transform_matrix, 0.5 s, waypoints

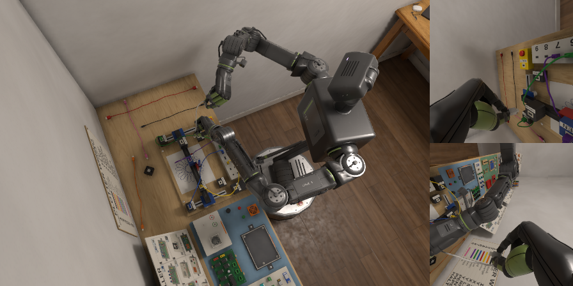R 529 -86 452, 74 20 -64, -25 97 0, 1, tips 17 35 125, 16 58 125, 7 44 65, -10 42 58, -22 41 52. L 580 -86 205, 72 -8 -69, 28 94 18, 0, tips 15 -38 125, 17 -53 126, 6 -45 64, -10 -42 57, -21 -41 52. Base. Camera 627 468 1424, -9 -37 -92, -99 17 3
right matrix: -0.619 -0.254 0.743 0.529 -0.162 0.967 0.196 -0.086 -0.768 0.002 -0.640 0.452; gripper: 0.001; thumb: 0.017 0.035 0.125; index: 0.016 0.058 0.125; middle: 0.007 0.044 0.065; ring: -0.010 0.042 0.058; little: -0.022 0.041 0.052
left matrix: -0.642 0.276 0.715 0.580 0.322 0.944 -0.075 -0.086 -0.696 0.182 -0.695 0.205; gripper: 0.000; thumb: 0.015 -0.038 0.125; index: 0.017 -0.053 0.126; middle: 0.006 -0.045 0.064; ring: -0.010 -0.042 0.057; little: -0.021 -0.041 0.052
base: 0.000 0.000 0.000

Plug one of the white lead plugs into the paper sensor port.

right matrix: -0.618 -0.248 0.746 0.521 -0.158 0.969 0.191 -0.103 -0.770 0.000 -0.638 0.431; gripper: 0.000; thumb: 0.017 0.042 0.123; index: 0.017 0.051 0.123; middle: 0.007 0.045 0.064; ring: -0.011 0.042 0.057; little: -0.021 0.041 0.052
left matrix: -0.677 0.123 0.726 0.572 0.183 0.983 0.004 -0.103 -0.713 0.135 -0.688 0.191; thumb: 0.016 -0.050 0.122; index: 0.018 -0.043 0.123; middle: 0.006 -0.044 0.064
base: -0.001 0.000 0.000
